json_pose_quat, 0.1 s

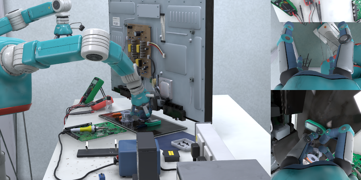R 470 -510 61, 45 -3 -89, -69 63 -36, 6, tips 0 0 123, 19 0 91, 0 19 91, -19 0 91. L 417 -38 304, 0 0 -100, 0 -100 0, 126, tips 0 73 123, 73 0 123, 0 -73 123, -73 0 123. Camera -896 -1726 573, 71 67 -22, 68 -73 -2
{"right": {"position": [0.470, -0.510, 0.061], "rotation": [0.202, -0.417, 0.879, -0.111], "gripper": 0.006, "thumb": [0.000, 0.000, 0.123], "index": [0.019, 0.000, 0.091], "middle": [0.000, 0.019, 0.091], "ring": [-0.019, 0.000, 0.091]}, "left": {"position": [0.417, -0.038, 0.304], "rotation": [0.000, 1.000, 0.001, -0.001], "gripper": 0.126, "thumb": [0.000, 0.073, 0.123], "index": [0.073, 0.000, 0.123], "middle": [0.000, -0.073, 0.123], "ring": [-0.073, 0.000, 0.123]}}

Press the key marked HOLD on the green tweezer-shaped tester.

{"right": {"position": [0.471, -0.512, 0.057], "index": [0.020, 0.000, 0.091], "ring": [-0.020, 0.000, 0.091]}, "left": {"position": [0.417, -0.039, 0.304], "rotation": [0.000, 1.000, 0.001, 0.000]}}
